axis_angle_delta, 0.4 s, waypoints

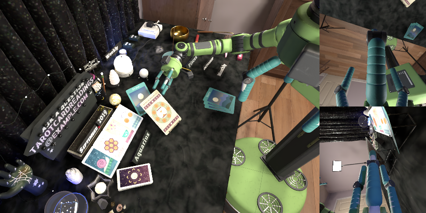R 512 -396 96, 74 65 -17, 24 -50 -83, 40. L 477 18 456, 0 0 -100, 0 -100 0, 102. Camera 733 127 715, -23 -56 -80, -91 40 -2

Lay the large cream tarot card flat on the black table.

right position: 1.9 1.7 -0.4; rotation: -0.28 0.87 -0.40 0.2
left position: 0.0 0.0 0.0; rotation: -0.59 0.77 0.24 0.1
